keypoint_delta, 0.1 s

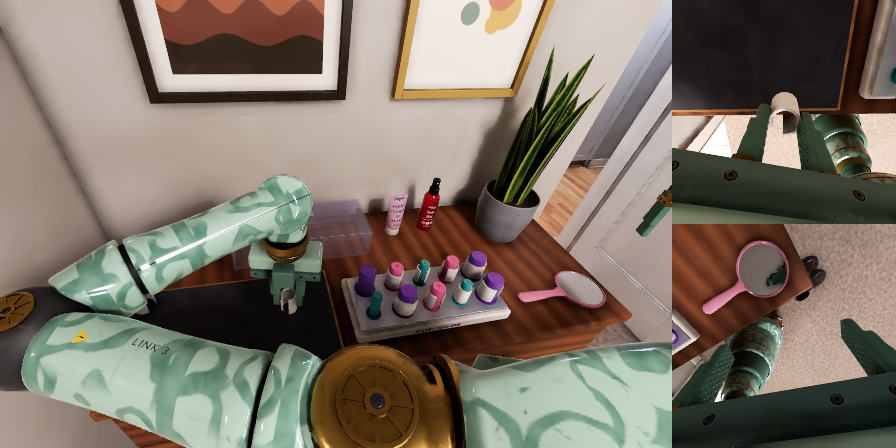R 683 388 483, 0 100 0, 99 0 -10, 110. L -56 487 372, -1 100 0, 100 1 -3, 28. Base. Camera 638, 4 64 77, 100 -6 0

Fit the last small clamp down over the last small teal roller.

R500500500500500500500500500 L553500516473501500527501500 B500500500
